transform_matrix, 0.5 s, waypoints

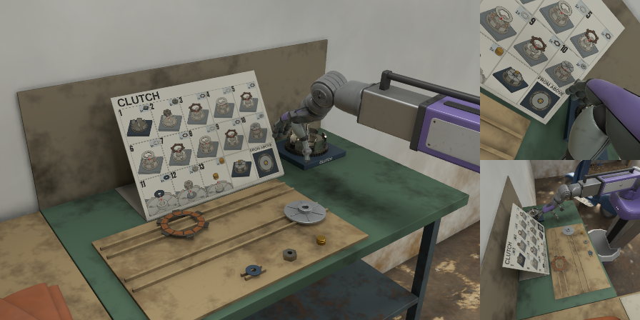R 733 196 112, 7 -3 -100, 100 2 6, 93, tips 15 -25 115, 22 118 110, 4 119 114, -13 120 111, -29 115 88. Base. Camera -258 863 656, 80 -42 -44, -46 -89 1
matrix: -0.016 0.998 0.065 0.733 0.999 0.018 -0.028 0.196 -0.029 0.065 -0.997 0.112; gripper: 0.093; thumb: 0.015 -0.025 0.115; index: 0.022 0.118 0.110; middle: 0.004 0.119 0.114; ring: -0.013 0.120 0.111; little: -0.029 0.115 0.088
base: 0.000 0.000 0.000

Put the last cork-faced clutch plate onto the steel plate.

matrix: -0.566 0.824 0.025 0.697 0.824 0.566 0.000 0.363 -0.014 0.021 -1.000 0.084; index: 0.021 0.118 0.110; middle: 0.004 0.119 0.115; ring: -0.013 0.119 0.110
